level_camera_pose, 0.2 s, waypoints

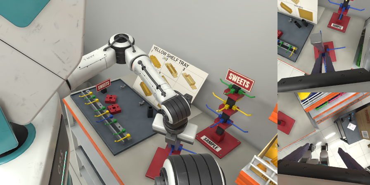R 72 487 143, 0 100 0, -1 0 -100, 128. L 148 587 507, 15 93 34, 92 0 -40, 13. Base. Camera 763, 2 58 82, 100 -4 0
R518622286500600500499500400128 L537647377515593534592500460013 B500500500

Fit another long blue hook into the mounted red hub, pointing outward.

L537648377515593534592500461000
